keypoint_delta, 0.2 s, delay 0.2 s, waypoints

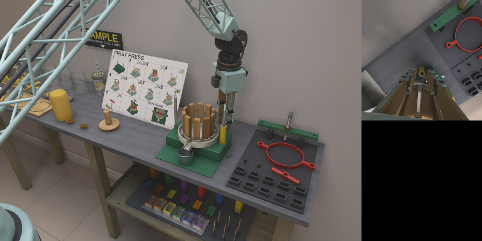R 167 651 954, 0 100 0, 31 0 -95, 37. Camera 737, -1 56 83, 100 2 0

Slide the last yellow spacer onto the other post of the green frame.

R499508499500500505503500496
